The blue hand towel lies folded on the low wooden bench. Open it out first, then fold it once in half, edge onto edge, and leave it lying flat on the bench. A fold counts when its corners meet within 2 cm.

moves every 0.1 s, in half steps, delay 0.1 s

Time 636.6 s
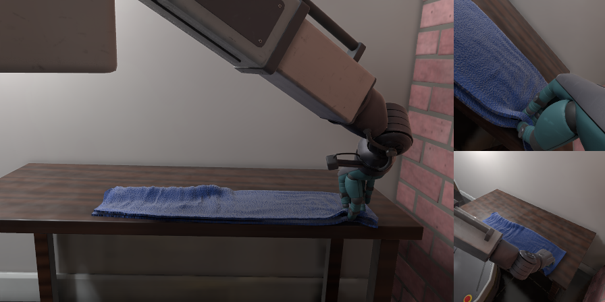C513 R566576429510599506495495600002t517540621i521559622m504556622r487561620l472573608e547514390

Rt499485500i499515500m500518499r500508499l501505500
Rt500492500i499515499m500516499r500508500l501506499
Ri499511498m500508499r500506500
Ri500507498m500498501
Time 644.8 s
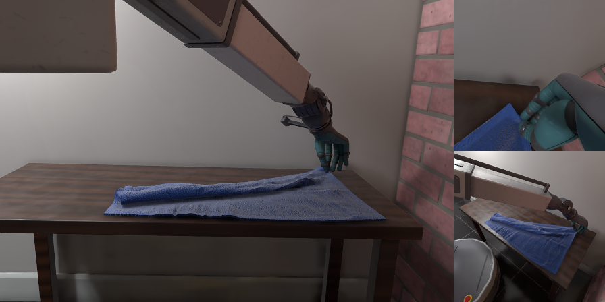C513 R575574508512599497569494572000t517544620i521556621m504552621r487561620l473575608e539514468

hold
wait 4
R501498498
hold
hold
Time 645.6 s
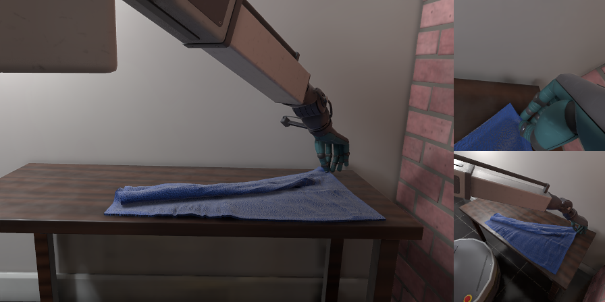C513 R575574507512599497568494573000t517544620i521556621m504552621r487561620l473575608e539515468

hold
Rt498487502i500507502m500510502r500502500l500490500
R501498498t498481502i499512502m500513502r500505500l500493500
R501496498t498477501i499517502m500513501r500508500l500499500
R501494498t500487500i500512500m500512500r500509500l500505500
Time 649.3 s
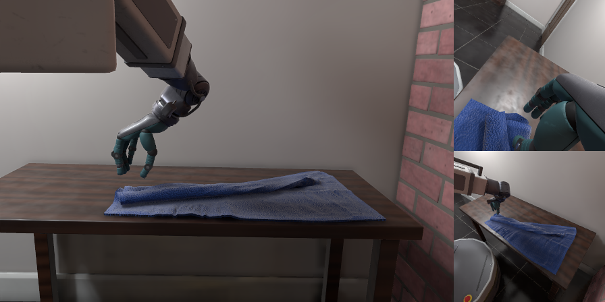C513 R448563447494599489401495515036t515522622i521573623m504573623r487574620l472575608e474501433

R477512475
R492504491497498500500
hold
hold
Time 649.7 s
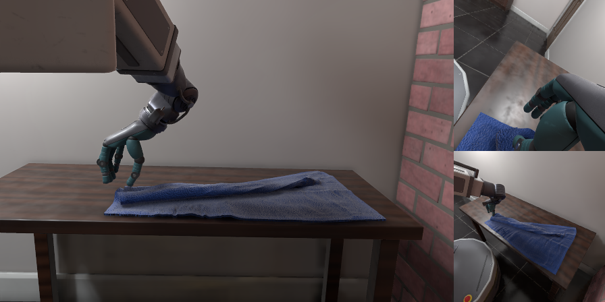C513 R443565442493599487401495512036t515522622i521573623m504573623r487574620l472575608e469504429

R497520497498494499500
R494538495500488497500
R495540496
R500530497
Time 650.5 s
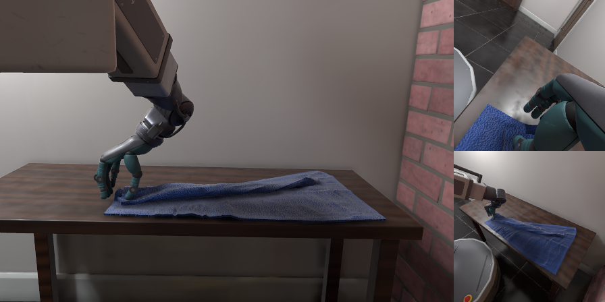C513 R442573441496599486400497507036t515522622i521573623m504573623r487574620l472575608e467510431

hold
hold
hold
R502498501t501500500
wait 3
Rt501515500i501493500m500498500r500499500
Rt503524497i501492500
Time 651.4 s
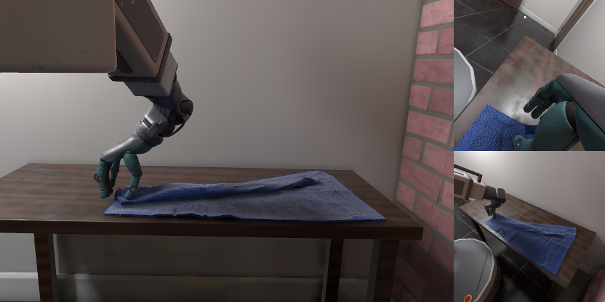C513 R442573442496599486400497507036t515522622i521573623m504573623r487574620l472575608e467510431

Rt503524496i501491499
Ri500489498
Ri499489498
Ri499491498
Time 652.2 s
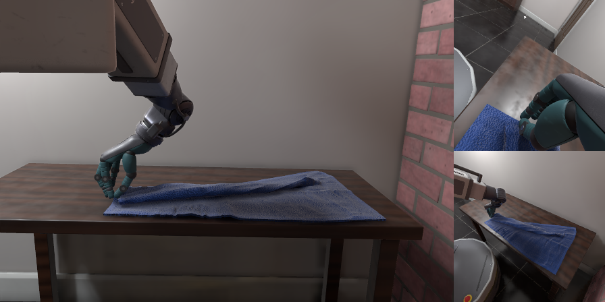C513 R442573442496599486400497507003t518545620i521556621m504571623r487573620l472575608e467510431

R502480507
R500460516
R498452524
R497456529
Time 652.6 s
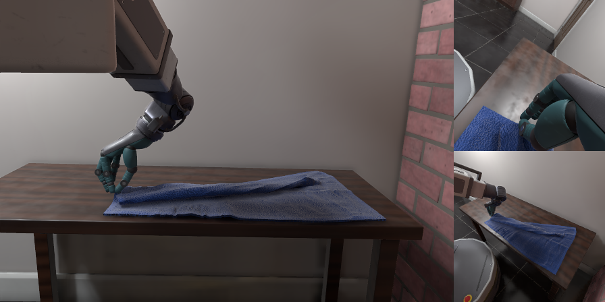C513 R442569443496599486400497507003t518545620i521555621m504571623r487573620l472575608e467507432

R499472520
R499488507502500501500
hold
hold
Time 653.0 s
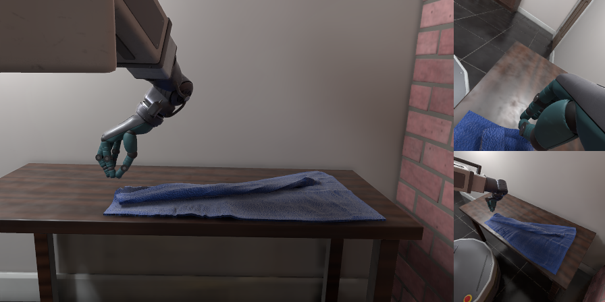C513 R441563447496599486400497507003t518545620i521555621m504571623r487573620l472575608e466502435

R502506494t497487502i500509502m500493500r500492500l500492500
R505512488501498498500t497482502i500513502m500497500r500496500l500495500
R504516485503498497500t498481502i500515502m500502500r500501500l500501500
R504516485t499487500i500511500m500506500r500506500l501504500
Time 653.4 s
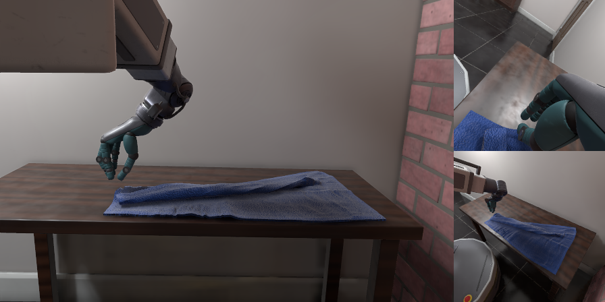C513 R441564446496599487400497506015t516535621i521562623m504567623r487568620l472570608e466503434

R503516487503498500500t500493500
R503514487503498500500l500502500
R502516488
R502518491501500498500
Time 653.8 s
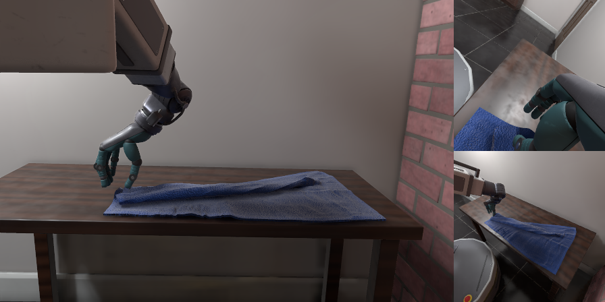C513 R442568443498599489400498505035t515522622i521573623m504573623r487574620l473574608e466505431

R502520494
R503520497
R503520500
R502518501
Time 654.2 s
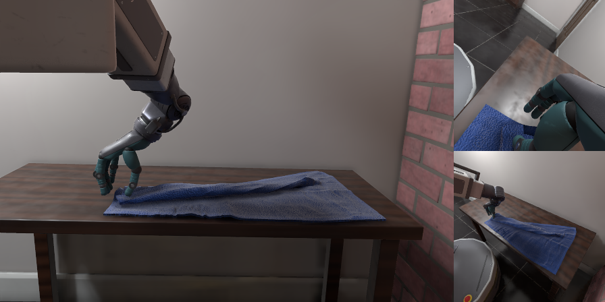C513 R442572442498599489400499505036t515522622i521573623m504573623r487574620l473575608e466508430

R502510501
hold
hold
Rt502515500i501493500r500499500
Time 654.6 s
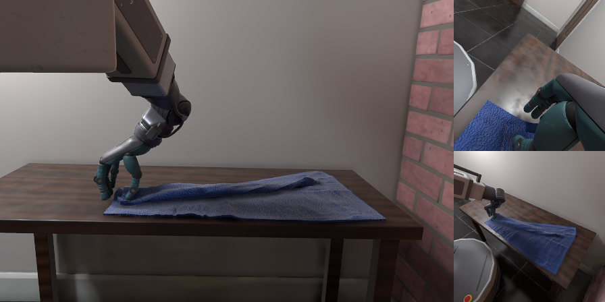C513 R442574442498599489400499505036t515522622i521573623m504573623r487574620l473575608e466510431

Rt503524497i502493500
Rt503524496i501493500
Ri500491499
Ri499490499
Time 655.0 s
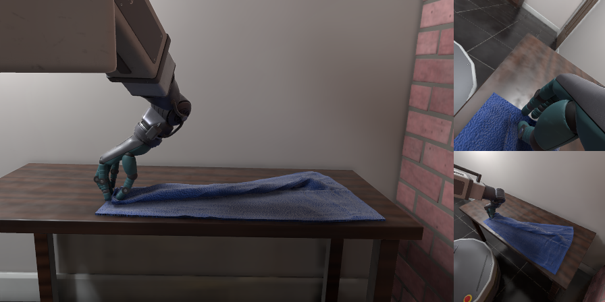C513 R442574442498599489400499505010t518544620i522566623m504573623r487573620l473575608e466510431

Ri499489498
Ri499487496
Ri499490497
Ri499490497
Rt501505498i499490497
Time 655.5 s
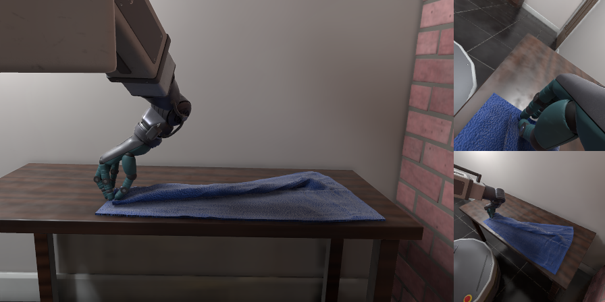C513 R442574442498599489400499505006t518544620i521558622m504573623r487573620l473575608e466510431

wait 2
R500484506i500492497
R498468514
R496458523i499491497
R497460526
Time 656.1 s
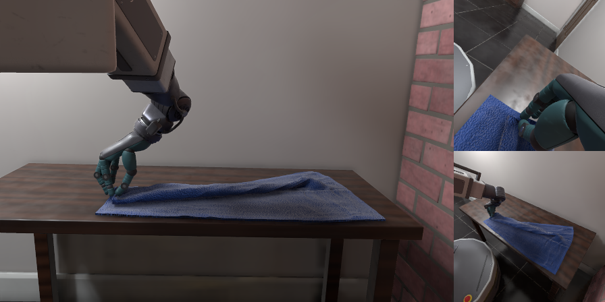C513 R442571443498599489400499505006t518544620i522557621m504573623r487573620l473575608e466508432

R499474517
hold
hold
hold
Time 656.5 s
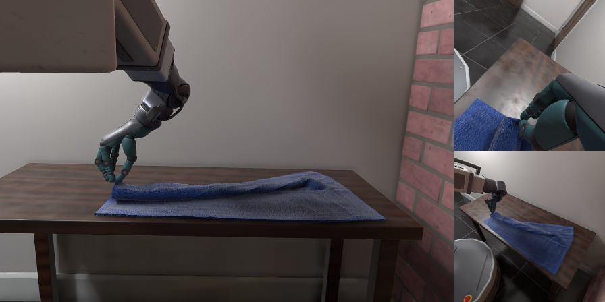C513 R441566447498599489400499505006t517544620i521557621m504573623r487573620l473575608e465503434

hold
R498484521503504503500
R494468547507508504500
R490456568509510505500
R488450576509512505500
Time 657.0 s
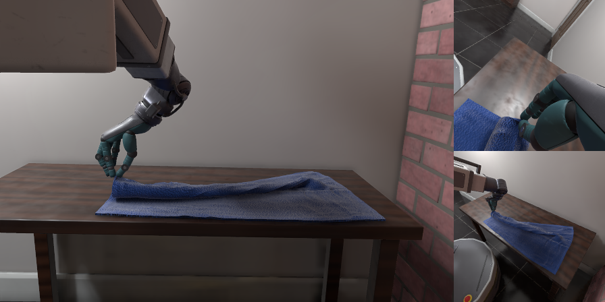C513 R440563452497600491400498508006t517544620i521557621m504573623r487573620l473575608e465501437

R489446582510514506500
R489448582510514506500
R486456585512516507500
R486466588515516507500
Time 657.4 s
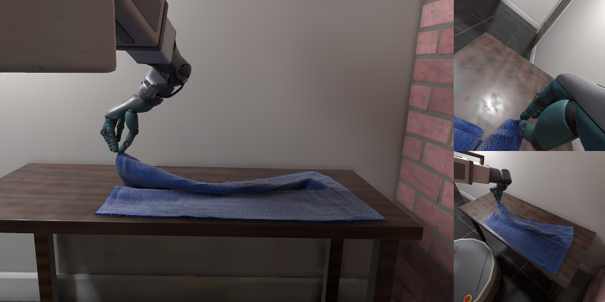C513 R438552469493600498402493516006t517544620i521557621m504573623r487573620l473575608e465493446

R488482592518518510500
R485494595521520510500
R485504595521522510500
R482510592524524509500
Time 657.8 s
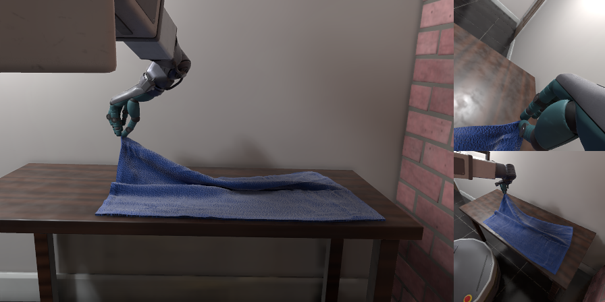C513 R434548488488599511405485528006t517544620i521557621m504573623r487573620l473575608e464492456

R478526586526526509500
R474542575526528509500
R476558556522526508500
R479566537518522507500
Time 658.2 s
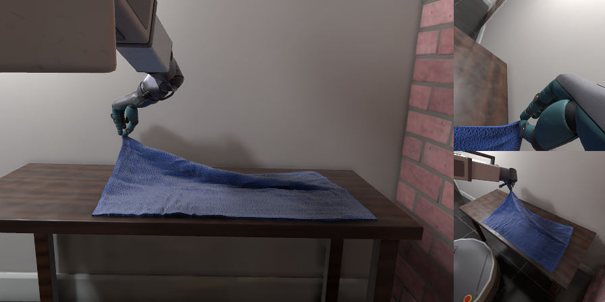C513 R429552507485595529412474541006t517544620i521556621m504573623r487573620l473575608e460501462

R486562520513516503500
R494550508509512502500
R499528502
R501510498
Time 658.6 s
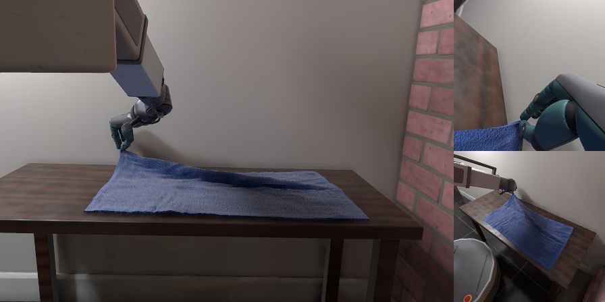C513 R426564513487591539419467548006t516543620i521556621m504573623r487573620l473575608e455514461

hold
R501500498
hold
R502506501502500501500
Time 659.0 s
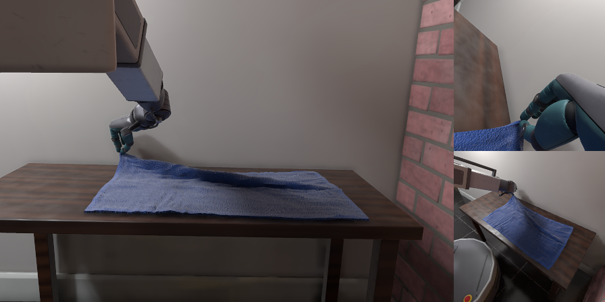C513 R425566512487591540419467549006t516544620i521556621m504573623r487573620l473575608e455515461

R506518502503500500500
R507528504503500500500
R509532505504500501500
R509530505504502501500
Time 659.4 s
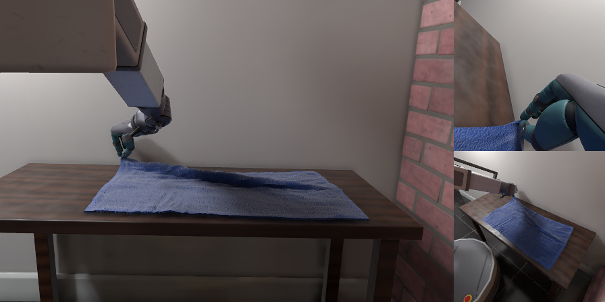C513 R426570513487590541419466548006t516544620i521556621m504573623r487573620l473575608e456519461

R507528504504502501500
R504522501503500500500
R503512500
R503502500
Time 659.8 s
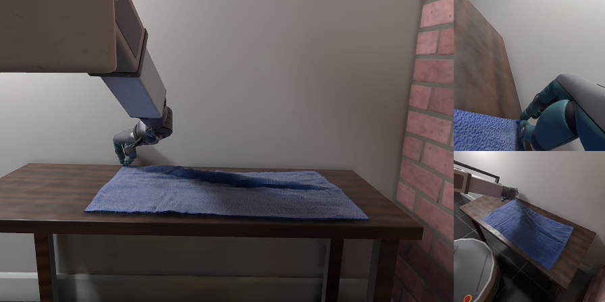C513 R427575514487589544420464548006t516544620i521556621m504573623r487573620l473575608e457525461

hold
hold
R500496500t498483502i500512502m500493500r500494500l500494500
R500494500t498476502i500518502m500497500r500498500l500497500
R503494500t498474501i500521501m500502500r500502500l500502500
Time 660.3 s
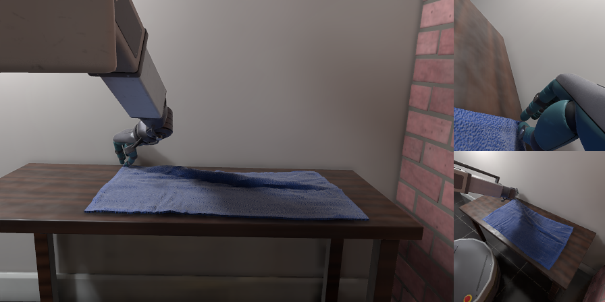C513 R427575514487589544420465548014t516536621i521561622m504570623r487570620l472572608e457525461

R503492500t500488500i500508500m500504500l500503500
R501490498t500493500l500503500
R501486498t501497500i500498500
R501482498t500501500i500498500
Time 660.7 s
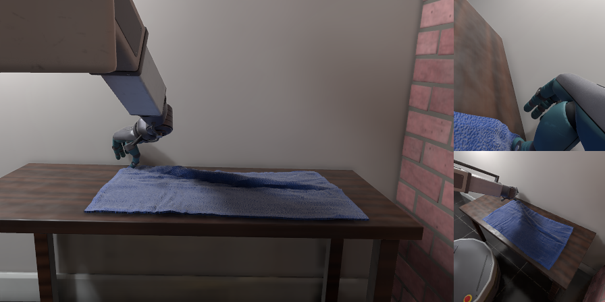C513 R427573514487589544419465548040t515519622i521574623m504573623r487573620l472575608e457523461

R504476495t500503500
R518466491497500500500t500504500
R537460484494500498500
R561466481493498496500
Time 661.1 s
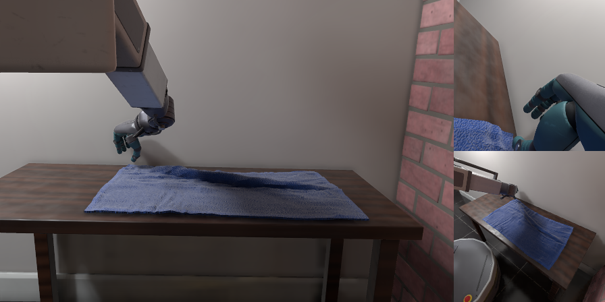C513 R430567512487589543419465548036t515521622i521573623m504573623r487573620l472575608e458519460

R581476479490498497500
R595486481487498494500
R602496481487498494500
R605500481487498494500
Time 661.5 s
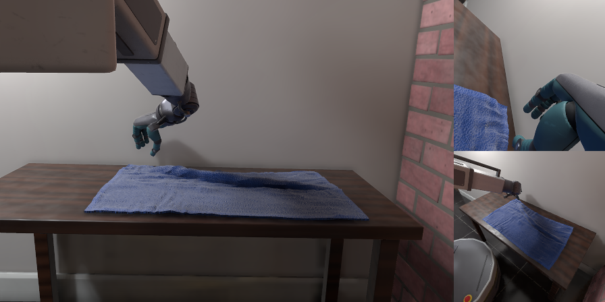C513 R446563508490593536418472549036t515522622i521573623m504573623r487573620l472575608e470511458

R606500482487500494500
R608500481485500493500
R608502481486498491500
R606500482488498493500
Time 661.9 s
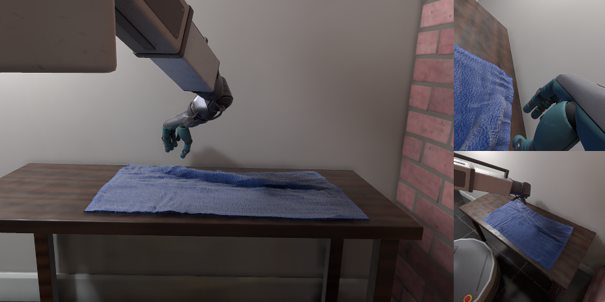C513 R468563503493596527416480551036t515522622i521573623m504573623r487573620l472575608e487509458

R606500482487498494500
R605502481487498494500
R604506483487498494500
R598514486488498493500
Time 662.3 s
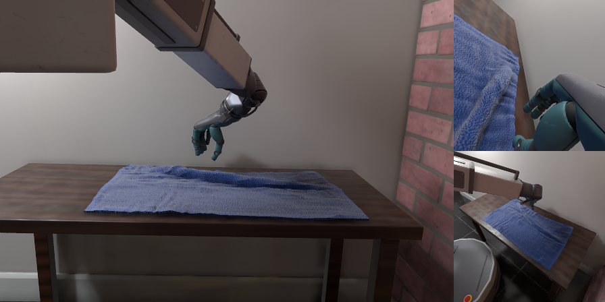C513 R490564499497598518415488551036t515522622i521573623m504573623r487573620l472575608e505507459

R590524489490498494500
R573528491
R556524492495500496500
R529514496497500497500
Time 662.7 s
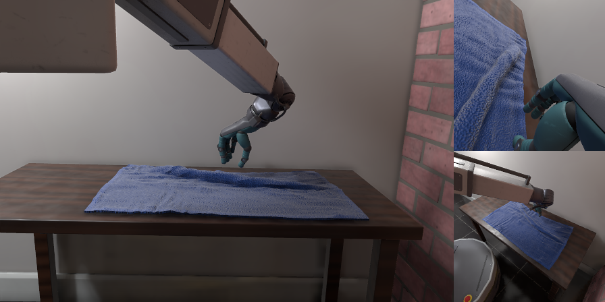C513 R507569497500599513414493551036t515522622i521573623m504573623r487573620l472575608e520509461

R511504499
hold
hold
R500516500
R501534498
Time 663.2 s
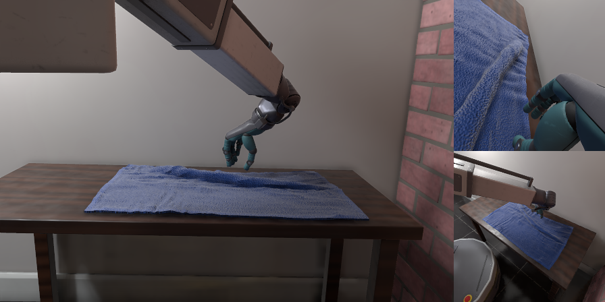C513 R509570497501599512414495551036t515522622i521573623m504573623r487573620l472575608e523510461

R503536500
R503526500
R500514500
hold
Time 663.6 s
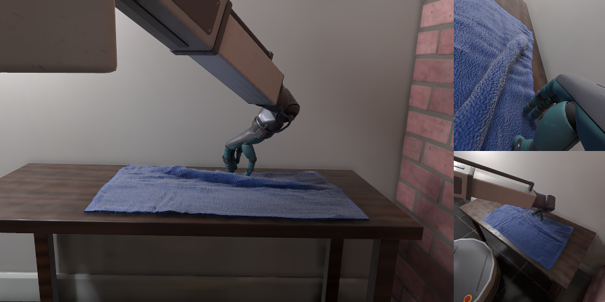C513 R510576496501599512414495550035t515522622i521573623m504573623r487573620l472575608e523516462

hold
Rt500500501
R502502501
R502502513
R503504524
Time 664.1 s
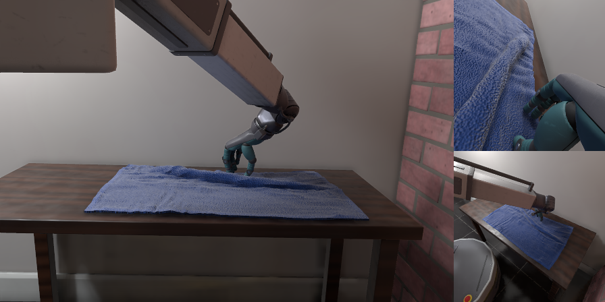C513 R509576496501599511414495551035t515522622i521573623m504573623r487573620l472575608e523516462

R504504529
R504504532
R504504535
R504504535
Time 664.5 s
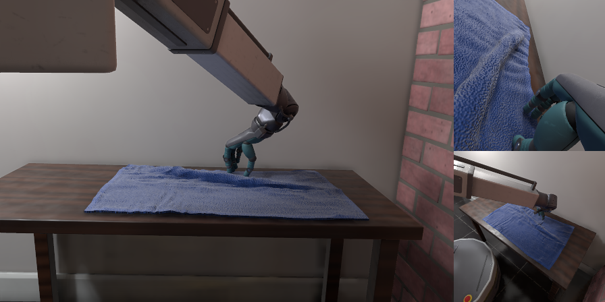C513 R510576502501599511414495551035t516522622i521573623m504573623r487573620l472575608e523516467

R502504523
R502504510
hold
hold
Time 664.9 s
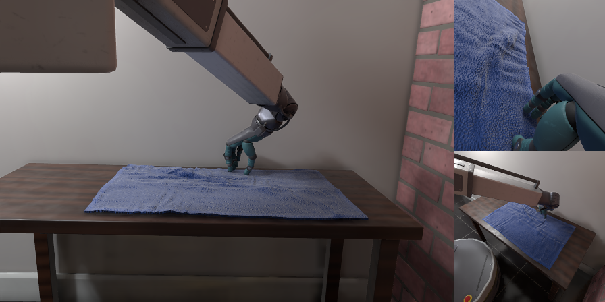C513 R510576506501599511414496551035t516522622i521573623m504573623r487573620l472575608e524516471

hold
R503478500t498499500
R505456497502506501500
R518452491502522501500
R530464483502540501500t501500500
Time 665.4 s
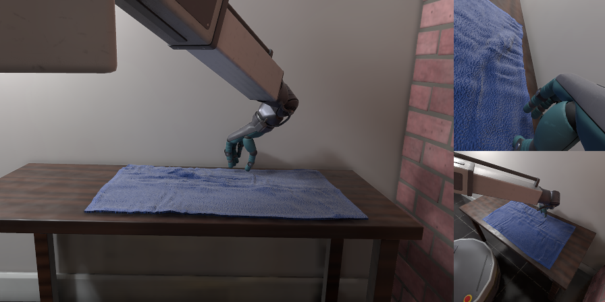C513 R511572506501599511415495552036t514522622i521573623m504573623r487573620l472575608e524512470

R539472478500552500500
R542478475500556500500
R543480476502558501500
R543480476502558501500
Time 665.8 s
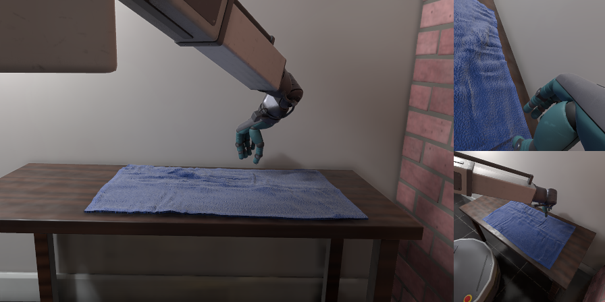C513 R518566502505599510437495577036t515522622i521573623m504573623r487573620l472575608e524506459

R545482475500558500500
R545486475500558500500
R546492476500558500500
R548498477500558500500
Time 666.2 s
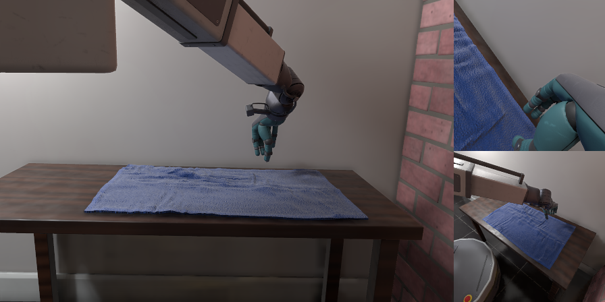C513 R527562497508599508474494596036t515522622i521573623m504573623r487573620l472575608e521503449

R549500476498558499500
R550502474498558499500
R550502474498558499500
R549504476498558499500
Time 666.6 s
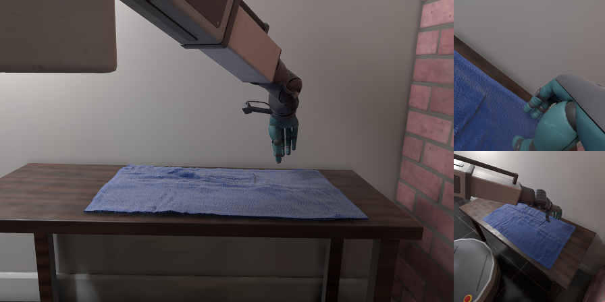C513 R537562492510599504516495599036t515522622i521573623m504573623r487573620l472575608e518502444

R549502476498558499500
R549502476498558499500
R549502476498558499500
R551502477498558499500
